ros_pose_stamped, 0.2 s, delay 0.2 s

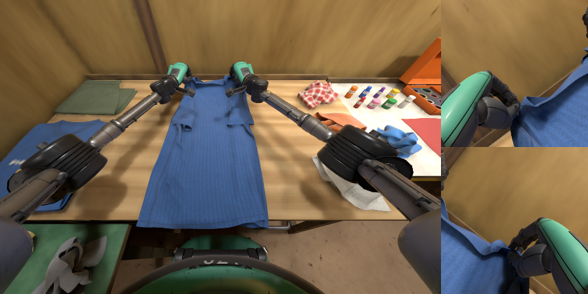R 804 -59 902, 69 21 -69, 66 21 72, 0, tips 17 46 121, 20 61 126, 4 60 125, -13 54 121, -28 56 109. L 807 144 898, 70 -17 -69, -67 17 -72, 0, tips 15 -49 120, 17 -56 125, 3 -57 126, -13 -49 121, -28 -51 109. Base. Head 0 46. Camera 142 0 1267, 59 0 -81, 0 -100 0
right_pose: {position: {x: 0.8036, y: -0.0587, z: 0.9015}, orientation: {x: 0.542, y: 0.743, z: 0.314, w: 0.234}}
right_gripper: {position: 0.0000}
right_thumb: {thumb_x: 0.0167, thumb_y: 0.0459, thumb_z: 0.1213}
right_index: {index_x: 0.0203, index_y: 0.0609, index_z: 0.1259}
right_middle: {middle_x: 0.0039, middle_y: 0.0601, middle_z: 0.1249}
right_ring: {ring_x: -0.0130, ring_y: 0.0541, ring_z: 0.1215}
right_little: {little_x: -0.0280, little_y: 0.0562, little_z: 0.1093}
left_pose: {position: {x: 0.8066, y: 0.1444, z: 0.8976}, orientation: {x: -0.566, y: 0.726, z: -0.307, w: 0.242}}
left_gripper: {position: 0.0000}
left_thumb: {thumb_x: 0.0148, thumb_y: -0.0492, thumb_z: 0.1199}
left_index: {index_x: 0.0167, index_y: -0.0560, index_z: 0.1253}
left_middle: {middle_x: 0.0028, middle_y: -0.0566, middle_z: 0.1259}
left_ring: {ring_x: -0.0129, ring_y: -0.0492, ring_z: 0.1211}
left_little: {little_x: -0.0277, little_y: -0.0513, little_z: 0.1090}
base: {forward: 0.0000, left: 0.0000, turn_left: 0.000}
head: {pan: 0.000, tilt: 0.798}

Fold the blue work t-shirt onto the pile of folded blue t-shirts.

right_pose: {position: {x: 0.8163, y: -0.0593, z: 0.8773}, orientation: {x: 0.537, y: 0.738, z: 0.327, w: 0.245}}
right_thumb: {thumb_x: 0.0193, thumb_y: 0.0700, thumb_z: 0.1081}
right_index: {index_x: 0.0198, index_y: 0.0402, index_z: 0.1177}
right_middle: {middle_x: 0.0041, middle_y: 0.0512, middle_z: 0.1207}
right_ring: {ring_x: -0.0129, ring_y: 0.0545, ring_z: 0.1212}
left_pose: {position: {x: 0.8142, y: 0.1453, z: 0.8735}, orientation: {x: -0.569, y: 0.716, z: -0.314, w: 0.256}}
left_thumb: {thumb_x: 0.0190, thumb_y: -0.0695, thumb_z: 0.1089}
left_index: {index_x: 0.0195, index_y: -0.0368, index_z: 0.1170}
left_middle: {middle_x: 0.0043, middle_y: -0.0457, middle_z: 0.1205}
left_ring: {ring_x: -0.0129, ring_y: -0.0491, ring_z: 0.1212}
base: {forward: 0.0000, left: -0.0001, turn_left: 0.000}
head: {pan: 0.000, tilt: 0.796}
